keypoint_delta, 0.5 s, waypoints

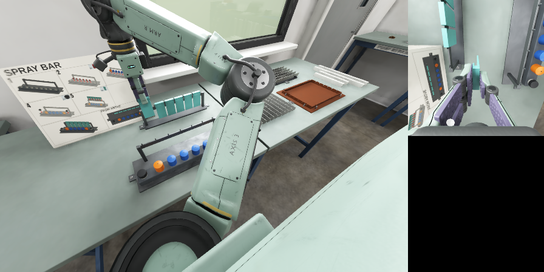R -216 268 422, 0 100 1, 49 1 -87, 11. Base. Camera 452, 0 74 67, 100 0 0

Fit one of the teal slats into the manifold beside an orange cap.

R522482388506501489495500508 B500500500
